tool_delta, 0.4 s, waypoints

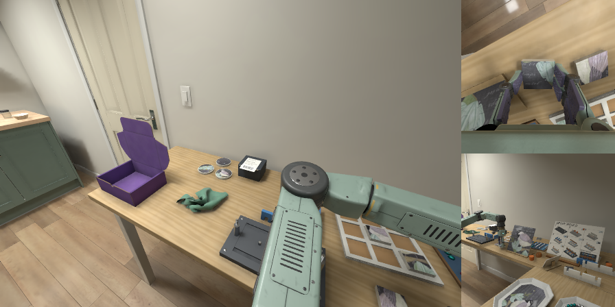R 468 486 106, 0 100 0, -63 0 78, 55. Base. Camera 526, 0 47 88, 100 0 0

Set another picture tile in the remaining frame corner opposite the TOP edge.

R494512448508488451491 B500500500
